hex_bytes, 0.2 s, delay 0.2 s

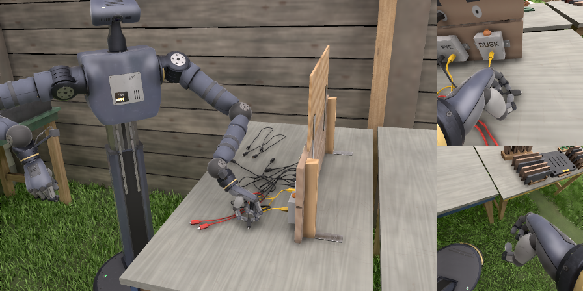R -556 637 1183, 19 91 38, 34 31 -89, 13, tips 18 27 106, 17 67 108, 6 43 74, -10 40 66, -21 39 60. L 67 802 1226, -1 87 -50, -100 -2 0, 2, tips 17 -35 107, 18 -59 110, 7 -45 62, -10 -44 55, -22 -42 50. Base. Camera 828, -2 38 92, 100 5 0

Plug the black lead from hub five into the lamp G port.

800800800800800800DCC8008008008008008008008008008008008008008008007D87FF845800800800FFF7ED85A8477E97A784D8008007F1800800800800800800800800800
